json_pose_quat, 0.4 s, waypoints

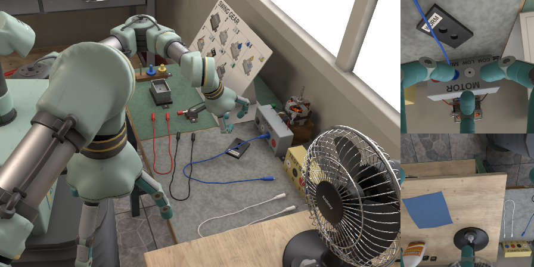R 258 -301 396, -1 0 -100, 34 94 0, 142, tips 0 -82 147, 71 41 147, -71 41 147. L 572 289 100, 49 19 -85, -58 80 -15, 33, tips 0 24 132, 21 -12 133, -22 -12 133. Camera 314 -678 881, 13 75 -65, 99 -11 7
{"right": {"position": [0.258, -0.301, 0.396], "rotation": [0.004, -0.174, -0.985, 0.000], "gripper": 0.142, "thumb": [0.000, -0.082, 0.147], "index": [0.071, 0.041, 0.147], "middle": [-0.071, 0.041, 0.147]}, "left": {"position": [0.572, 0.289, 0.100], "rotation": [0.272, -0.316, 0.909, 0.012], "gripper": 0.033, "thumb": [0.000, 0.024, 0.132], "index": [0.021, -0.012, 0.133], "middle": [-0.022, -0.012, 0.133]}}

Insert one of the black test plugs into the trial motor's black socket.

{"left": {"position": [0.500, 0.309, 0.085], "rotation": [0.129, -0.542, 0.830, 0.002], "index": [0.022, -0.013, 0.133], "middle": [-0.021, -0.012, 0.133]}}
